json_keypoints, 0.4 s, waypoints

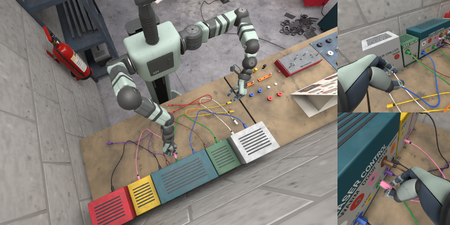R 547 -130 143, 55 39 -74, 0 -88 -47, 4, tips 14 28 104, 13 51 105, 6 38 52, -9 37 47. L 415 291 251, -5 -59 -81, -100 9 -1, 12, tips 12 -22 104, 13 -57 105, 6 -36 62, -8 -34 55. Base. Camera 655 -132 1092, -35 8 -93, 41 91 -8
{"right": {"points": [481.8, -177.1, 231.9, 547.4, -119.5, 148.8, 547.4, -140.3, 137.7], "thumb": [14.5, 28.4, 104.2], "index": [12.9, 51.1, 105.4], "middle": [5.7, 38.0, 52.0], "ring": [-9.1, 36.8, 46.6]}, "left": {"points": [420.5, 361.9, 348.4, 398.7, 292.8, 251.4, 430.8, 290.0, 251.6], "thumb": [12.2, -21.8, 104.4], "index": [12.7, -56.9, 105.3], "middle": [5.6, -36.4, 61.8], "ring": [-8.2, -33.8, 55.1]}, "base": [0.0, 0.0, 0.000]}

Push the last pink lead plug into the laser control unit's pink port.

{"right": {"points": [495.2, -176.9, 229.9, 560.8, -120.9, 145.8, 560.8, -138.5, 136.4], "thumb": [15.1, 39.9, 100.2], "index": [14.7, 38.4, 101.2], "middle": [5.7, 38.1, 52.4], "ring": [-8.6, 35.4, 47.0]}, "left": {"points": [420.0, 362.6, 348.0, 398.3, 293.1, 251.2, 431.6, 290.5, 251.4], "thumb": [12.0, -21.5, 104.4], "index": [12.7, -57.6, 105.2], "middle": [5.6, -36.5, 62.0], "ring": [-8.4, -34.3, 54.7]}, "base": [0.0, -0.1, 0.000]}
